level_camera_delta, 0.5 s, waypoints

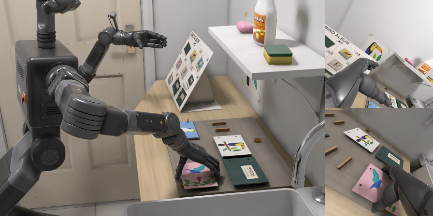R 75 757 1203, -8 99 10, 99 7 14, 96, tips 3 -6 123, 21 119 116, 4 120 117, -13 121 113, -28 117 92. L -55 461 1748, 57 18 -80, -82 10 -56, 96, tips 15 12 123, 21 -106 124, 4 -106 125, -13 -107 122, -28 -104 102. Base. Camera 1560, -1 40 92, 100 3 0

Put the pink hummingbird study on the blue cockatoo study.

R500499500500501500491t496518502i500502499m500501500r500501500l500500500 L500500500500500500500 B500500500
